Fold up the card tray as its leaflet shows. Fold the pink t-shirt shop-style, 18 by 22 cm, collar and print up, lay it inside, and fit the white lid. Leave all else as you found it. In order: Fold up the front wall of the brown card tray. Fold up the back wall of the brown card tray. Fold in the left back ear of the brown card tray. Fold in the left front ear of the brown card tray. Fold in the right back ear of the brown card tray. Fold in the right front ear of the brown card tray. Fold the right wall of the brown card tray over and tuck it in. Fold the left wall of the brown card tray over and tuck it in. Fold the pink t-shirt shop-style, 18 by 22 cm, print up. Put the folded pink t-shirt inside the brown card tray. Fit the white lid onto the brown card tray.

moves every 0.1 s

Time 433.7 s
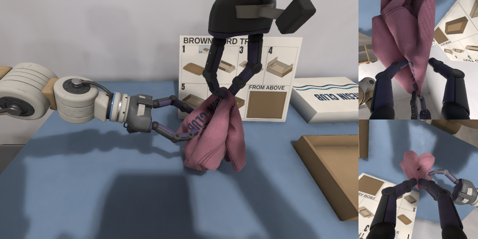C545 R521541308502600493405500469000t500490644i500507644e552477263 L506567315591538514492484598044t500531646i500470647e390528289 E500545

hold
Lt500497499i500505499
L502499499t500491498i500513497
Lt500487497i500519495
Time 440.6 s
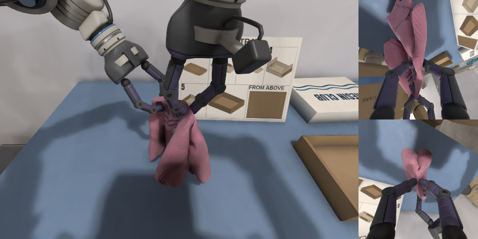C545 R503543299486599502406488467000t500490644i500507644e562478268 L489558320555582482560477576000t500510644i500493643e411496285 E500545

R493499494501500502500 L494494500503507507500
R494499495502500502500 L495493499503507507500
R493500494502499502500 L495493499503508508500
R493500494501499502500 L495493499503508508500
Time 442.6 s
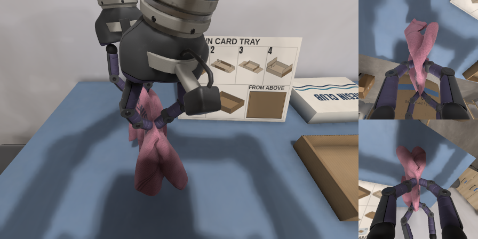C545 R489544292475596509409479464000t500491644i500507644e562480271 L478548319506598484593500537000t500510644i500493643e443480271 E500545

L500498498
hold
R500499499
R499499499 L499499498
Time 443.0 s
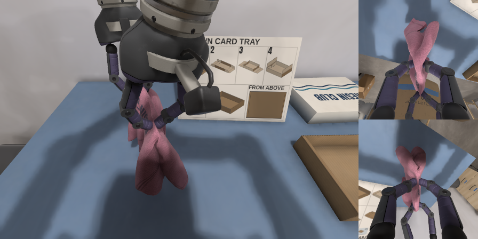C545 R489544292475596509409479464000t500491644i500507644e562480271 L478548319506598484593500537000t500510644i500493643e443480271 E500545

hold
hold
hold
hold
R496499498500500502500 L496499497
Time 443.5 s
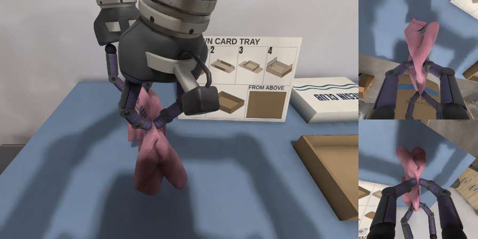C545 R489544292474596509409479464000t500491644i500507644e561480271 L478548319506598484593500537000t500510644i500493643e443480270 E500545

R491499497499500504500 L491499496500500501500
R486499495498500505500 L485498495500500502500
R482499494498500506500 L481498494499501502500
R480499493497501507500 L480499494499501502500
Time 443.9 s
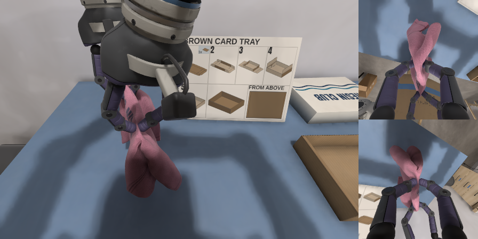C545 R482544290467594506411471465000t500491644i500507644e560482273 L471548317504598483593502537000t500510644i500493643e440478268 E500545

R479499493497501507500 L480499494499501502500
R479499493497500508500 L479499494499501503500
R480499493498500508500 L479499493
R481499493498501508500t500526484 L480499493499500503500
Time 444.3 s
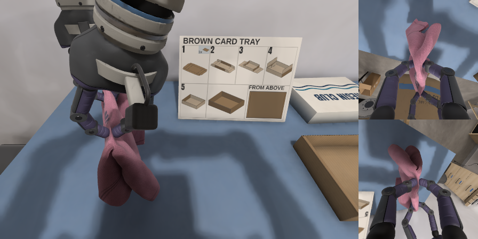C545 R472544288457590503414460467000t500491644i500507644e558485277 L462548315501598482593505536000t500510644i500493643e436476266 E500545

R480500493497501507500 L480498493499500503500
R480500493497500507500 L481498493499501503500
R480499494498500508500 L480499493499501503500
R480499493498501508500 L480499493499501503500
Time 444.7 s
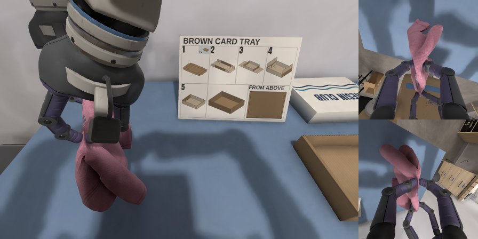C545 R463544285448585499419450470000t500491644i500507645e556489280 L452548312498598481593509535000t500510644i500493643e434476266 E500545

R480499493497501508500 L480499493499501503500
R480499493497500507500 L480499493499501503500
R480499493498500507500 L480499493499501503500
R485499494498501506500 L485499494
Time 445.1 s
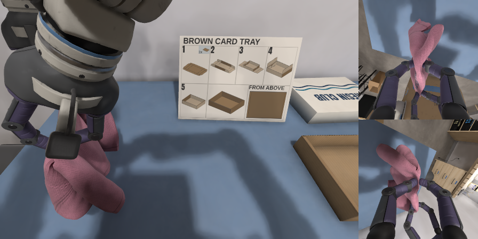C545 R454544282440580497424441472000t500491643i500507645e552493282 L444548310495598480593512534000t500510644i500493643e431476266 E500545

R490499496498501505500 L490499495500500502500
R495499497 L495498497
hold
hold
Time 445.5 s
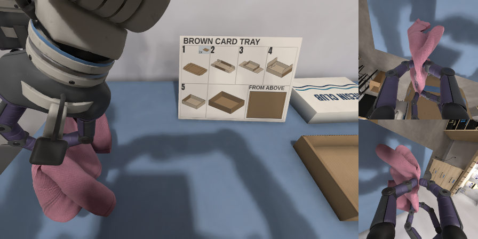C545 R452544282437578496426439474000t500491643i500507645e551495283 L441548309493598480593513534000t500510644i500493643e429475265 E500545

hold
hold
hold
R502499499 L502500499e503504507
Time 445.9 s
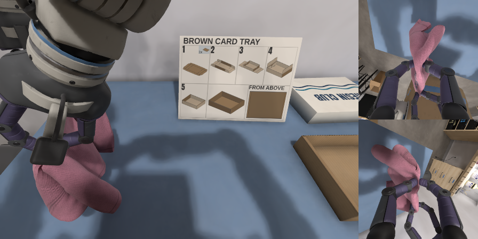C545 R452544282437578496426438474000t500491643i500507645e551495284 L441548309493598480593514534000t500510644i500493643e430475265 E500545

hold
L502499499
R501498499
hold
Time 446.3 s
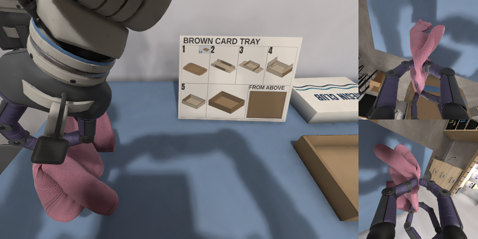C545 R452544282437578496426438474000t500491643i500507645e552495283 L442548310493598480593513534000t500510644i500493643e430476266 E500545

L501499499
B500499498
B498494488
B494486472
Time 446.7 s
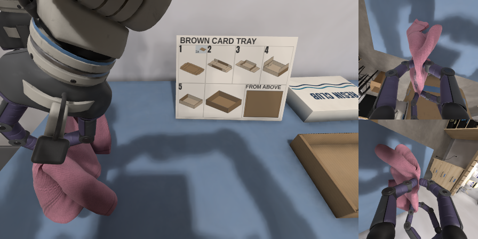C545 R452544282437578496425439474000t500491643i500507645e551495284 L442548310494598479593513534000t500510644i500493643e430476266 E500545

B491478456
B489473445
B487470437
B486468433
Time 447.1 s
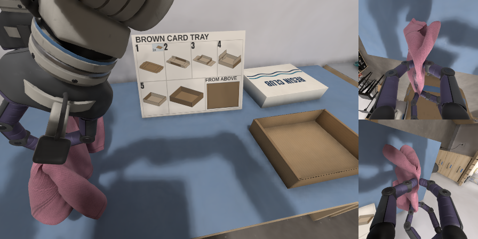C545 R452544282437578496426438474000t500491643i500507645e549495285 L442548309493598479593514534000t500510644i500493643e427476265 E500545

B487469437
B489473445
B492480459
B495488477
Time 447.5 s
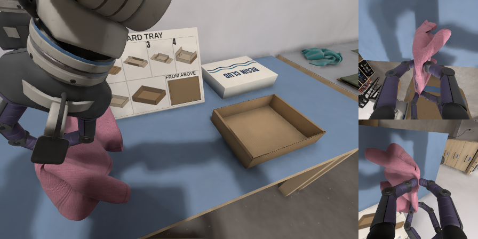C545 R452544282437577496426438474000t500491644i500507645e549495284 L441548310493598480593514534000t500510644i500493643e428476266 E500545

hold
hold
hold
hold
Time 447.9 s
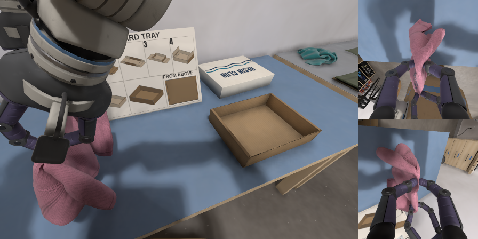C545 R452544282437578496426438474000t500491644i500507645e552495283 L442548310493598479593513534000t500510644i500493643e430476267 E500545

hold
hold
hold
hold
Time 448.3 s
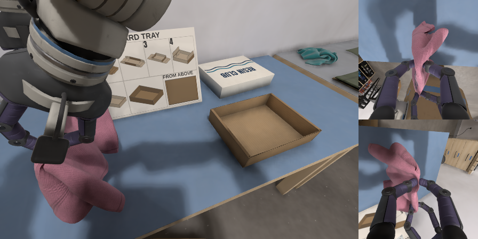C545 R452544282437578496426438474000t500491644i500507645e552495284 L442548310493598480593513534000t500510644i500493643e430476267 E500545

hold
hold
hold
hold
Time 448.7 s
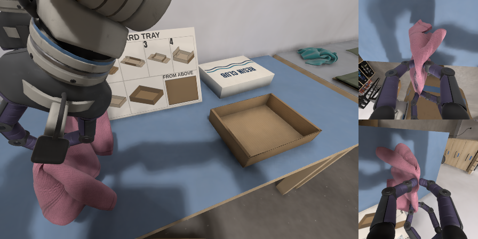C545 R452544282437578496426438474000t500491644i500507645e552495284 L442548310493598480593513534000t500510644i500493643e430476267 E500545

hold
hold
hold
hold
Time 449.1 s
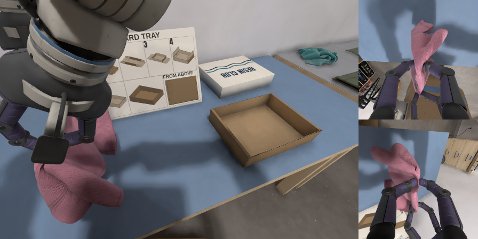C545 R452544282437578496426438474000t500491644i500507645e552495284 L442548310493598480593513534000t500510644i500493643e430476267 E500545

hold
hold
hold
hold
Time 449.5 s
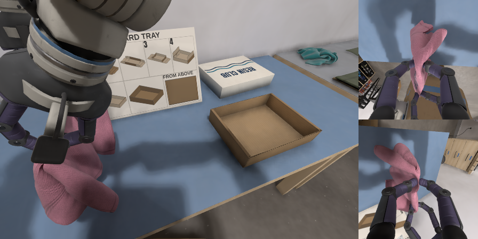C545 R452544282437578496426438474000t500491644i500507645e552495284 L442548310493598480593513534000t500510644i500493643e430476267 E500545

hold
hold
hold
hold
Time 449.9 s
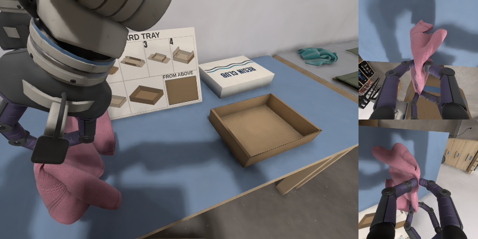C545 R452544282437578496426438474000t500491644i500507645e552495284 L442548310493598480593513534000t500510644i500493643e430476267 E500545

hold
hold
hold
hold
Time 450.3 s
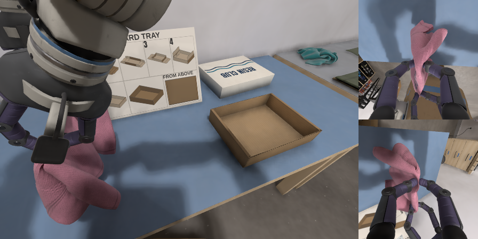C545 R452544282437578496426438474000t500491644i500507645e552495284 L442548310493598480593513534000t500510644i500493643e430476267 E500545

hold
hold
hold
hold
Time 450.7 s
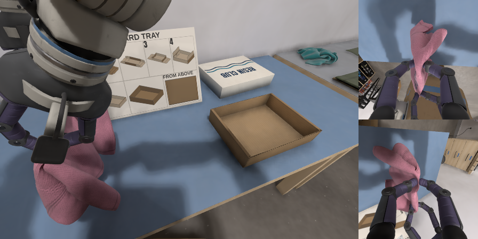C545 R452544282437578496426438474000t500491644i500507645e552495284 L442548310493598480593513534000t500510644i500493643e430476267 E500545

hold
hold
hold
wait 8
B502495499
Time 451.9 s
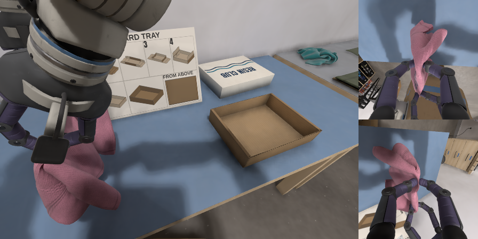C545 R452544282437578496426439474000t500491644i500507645e552495284 L442548310493598480593513534000t500510644i500493643e430476267 E500545

B506486500
B510475500
B514465500
B518457501
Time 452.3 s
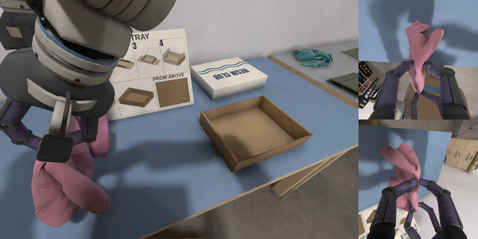C545 R453544282437578496426438474000t500491644i500507645e551495283 L442548310493598480593514534000t500510644i500493643e429476266 E500545

B521449501
B523444501
B525441501
B525439501
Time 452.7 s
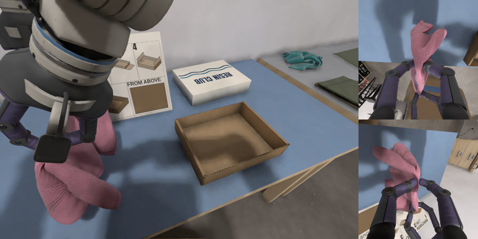C545 R452544282437578496426438474000t500491644i500507645e549495282 L442548310493598480593513534000t500510644i500493643e427476265 E500545

B524440501
B524443501
B522447500
B519454500
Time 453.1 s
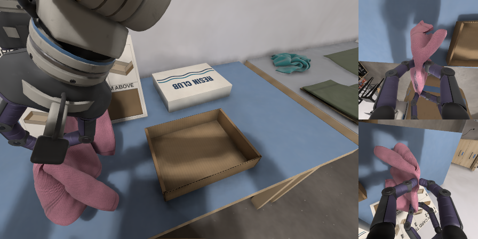C545 R452544282437577496426438474000t500491644i500507645e548495282 L442548310493598479593514534000t500510644i500493643e426476265 E500545

B516463501
B512471501
B507482500
hold
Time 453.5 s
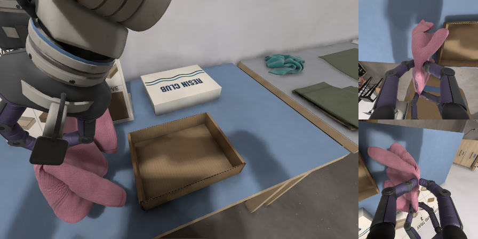C545 R452544282437577496426438474000t500491644i500507645e550495283 L441548309493598480593514534000t500510644i500493643e428476266 E500545

hold
hold
hold
hold
